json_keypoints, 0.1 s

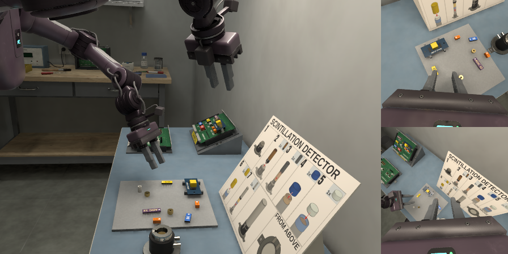R 567 -232 1191, 43 26 -87, 52 -86 0, 31. L 483 -1 897, 34 -36 -87, -73 -69 0, 37. Base. Camera 226 -865 1321, 37 87 -32, 93 -38 4
{"right": {"points": [515.9, -262.8, 1295.5, 554.3, -210.4, 1191.4, 580.6, -253.9, 1191.6]}, "left": {"points": [442.1, 42.4, 1001.2, 462.4, -20.7, 897.2, 503.6, 18.0, 897.1]}, "base": [0.0, 0.0, 0.000]}

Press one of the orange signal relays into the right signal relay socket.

{"right": {"points": [516.0, -263.2, 1295.3, 554.3, -210.8, 1191.2, 580.7, -254.2, 1191.4]}, "left": {"points": [438.8, 10.4, 999.4, 448.9, -55.0, 895.4, 495.7, -23.2, 895.3]}, "base": [0.1, 0.0, 0.000]}
